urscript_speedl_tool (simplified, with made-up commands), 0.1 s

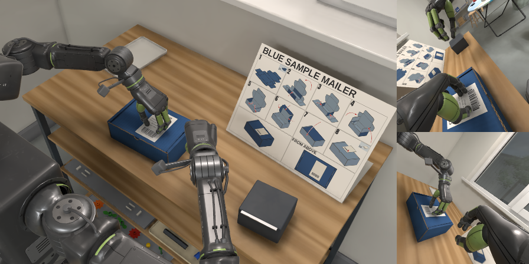R -17 819 723, -5 87 49, -8 -49 87, 17, tips 16 31 124, 23 63 126, 6 63 125, -10 40 66, -21 39 59. L -138 911 873, 1 100 1, -86 0 50, 30, tips 15 -24 124, 24 -70 125, 6 -70 125, -10 -40 66, -21 -39 59. Base. Camera 999, 0 73 68, 100 0 0

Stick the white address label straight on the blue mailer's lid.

right: speedl(in_tool([0.005, 0.000, -0.003, 0.00, 0.00, 0.00]), a=5)
right: rq_move(210)
right: set_thumb([0.000, 0.000, 0.000])
right: set_index([0.000, 0.000, 0.000])
right: set_middle([0.000, 0.000, 0.000])
right: set_ring([0.000, 0.000, 0.000])
right: set_little([0.000, 0.000, 0.000])
left: speedl(in_tool([0.003, -0.002, -0.032, 0.00, 0.00, 0.00]), a=5)
left: rq_move(175)
left: set_thumb([0.000, 0.000, 0.000])
left: set_index([0.000, 0.000, 0.000])
left: set_middle([0.000, 0.000, 0.000])
left: set_ring([0.000, 0.000, 0.000])
left: set_little([0.000, 0.000, 0.000])
set_base([0.000, 0.000, 0.00])
